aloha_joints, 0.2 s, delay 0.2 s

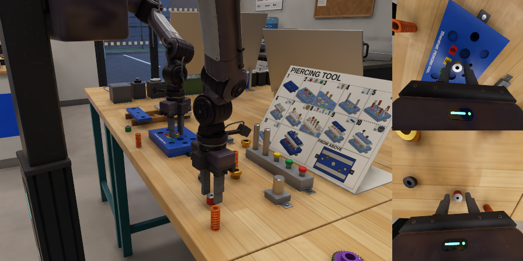R joints 63 95 -127 119 -29 -24 -78, 178 -397 26, 0 -1 -100, -5 -100 1, 38. L joints 75 4 -119 95 -61 -17 103, 318 -19 42, 0 0 -100, 97 23 0, 32. Torso joints 908. Base. Camera -219 -888 403, 55 77 -33, 81 -58 -1
[1.315, 0.078, -2.083, 1.656, -1.061, -0.299, 1.794, 0.29, 1.105, 1.655, -2.216, 2.076, -0.503, -0.420, -1.365, 0.35, 0.908, 0.000, 0.000, 0.000]

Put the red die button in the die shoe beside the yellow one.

[1.314, 0.077, -2.083, 1.654, -1.061, -0.299, 1.794, 0.29, 1.106, 1.657, -2.213, 2.079, -0.508, -0.421, -1.363, 0.08, 0.908, 0.000, 0.000, 0.000]
